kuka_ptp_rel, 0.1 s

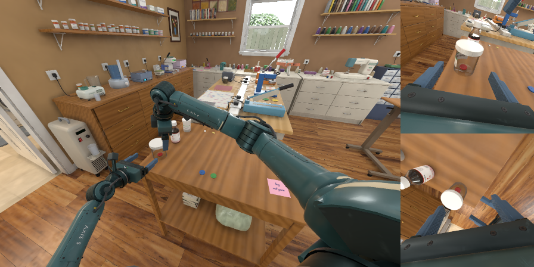R joints 77 19 -61 77 -119 97 147, 596 -91 979, 29 7 -96, -95 15 -27, 97. L joints 26 9 -27 83 -126 30 -35, 620 4 875, 72 -67 -21, -68 -73 0, 94. Torso joints 363. Camera 110 -36 1310, 76 -34 -56, -41 -91 0

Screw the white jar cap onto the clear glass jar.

END
